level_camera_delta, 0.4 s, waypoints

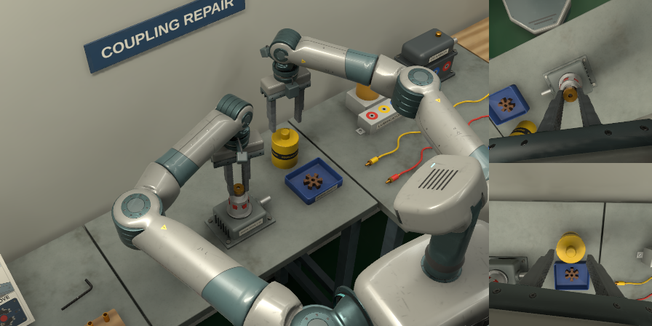R 77 1240 1332, 1 100 0, 89 -1 46, 70. L -54 1251 1102, 0 100 0, -94 0 -34, 29. Base. Camera 1394, -2 72 69, 100 3 0

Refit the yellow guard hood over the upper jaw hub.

R501500500 L502500500500583500471 B500500500
